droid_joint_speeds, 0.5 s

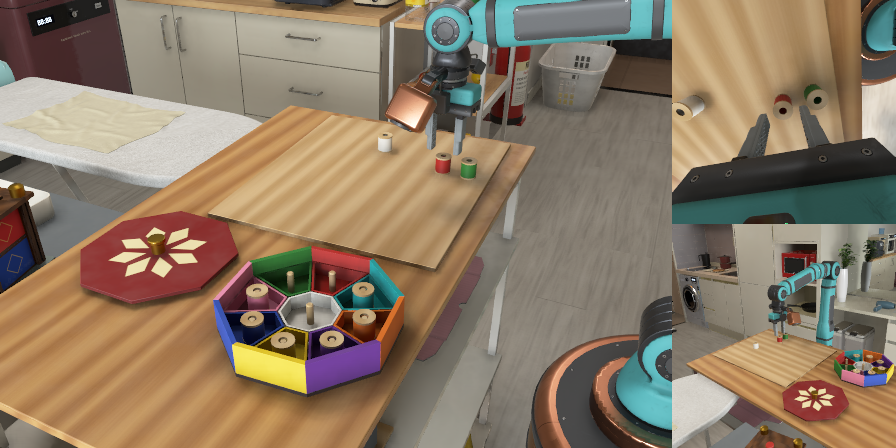R joints 2 -11 110 1 81 -82, 539 -16 65, 0 1 -100, -98 18 1, 43. Base. Camera 288 1107 579, 34 -79 -52, -93 -38 -2

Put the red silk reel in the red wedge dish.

[0.00, 0.00, 0.02, -0.01, -0.02, 0.00, 0.61, 0.000, 0.000, 0.000]
